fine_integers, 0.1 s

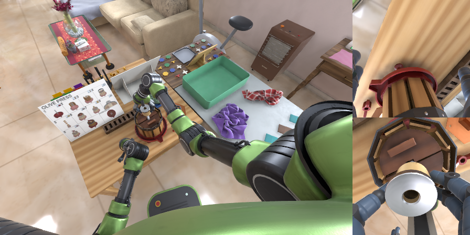R 621 23 1024, 0 0 -100, -1 -100 0, 43, tips 0 -29 144, 12 32 146, -12 30 146. L 439 150 941, 25 7 -97, 69 69 22, 126, tips 0 75 145, 12 -74 146, -12 -74 146. Base. Camera 100 -18 1757, 49 -14 -86, -28 -96 0
62129,2301,102418,31411,-80,-56,4263,0,-2881,14418,1151,3175,14605,-1152,3007,14609,43935,15042,94051,11419,26988,2363,12610,0,7483,14527,1151,-7446,14626,-1152,-7418,14633,0,0,0

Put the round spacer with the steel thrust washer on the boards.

62028,2281,99110,31413,-79,-27,2767,0,-981,13821,1151,1440,14202,-1152,1282,14202,43886,15051,94067,11419,26983,2373,12610,0,7479,14531,1152,-7423,14604,-1152,-7416,14613,-4,-7,4
